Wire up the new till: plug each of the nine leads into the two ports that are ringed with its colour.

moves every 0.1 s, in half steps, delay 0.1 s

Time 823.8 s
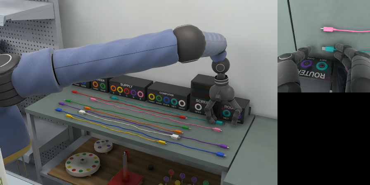C525 R592702597511599494413513547073t500451677i515546677m485547678e534581510

R471508443i500503501e505498447
R471508443m500503501
R471508448i500504502
R476508461i500504502m500503501
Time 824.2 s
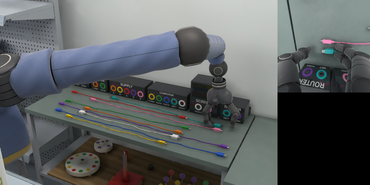C525 R587702587511599495413513548073t500451677i515546677m485547678e535580498

R490508483i500505502m500503501
R503508507
R510508521
R512504525i500505501
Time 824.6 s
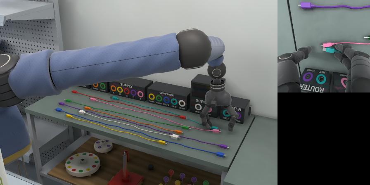C525 R585701584511599495413512547074t500451677i515547678m485548678e535580494

R505492513
R500478503
R496462499
R496458499i500498499m500499499
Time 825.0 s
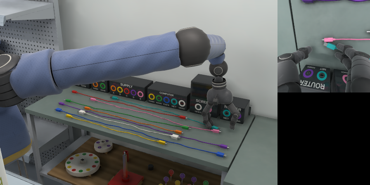C525 R587700587511599494413513547077t500451677i515551679m485550679e535580498

Ri500497499
hold
R497498500
hold
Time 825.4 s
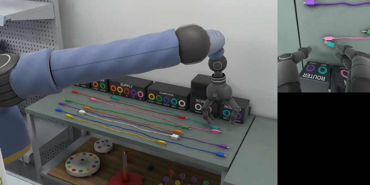C525 R587695587512599494413514547075t500451677i515549678m485548678e534578497

R496490499500506500500t500506493i500493492m500492492
R491480499502520501500t500511487i500488485m500488485
R490476500502530504500t500512484i500487484m500487484e499498509
R490484500502536504500t500511489i500489490m500490490e500504514
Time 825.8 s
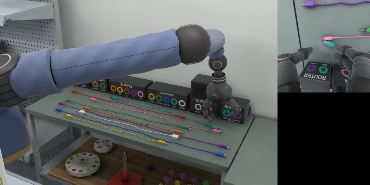C525 R586694587511599493416513552060t500457670i515540670m485540670e534577497

R493494500502538504500i500490496m500490496e499500516
R493502500503538502500i500491499m500494499e498494520
R494500501502538501500t500502500m500495500
R493500500502538501500t500503500m500496500
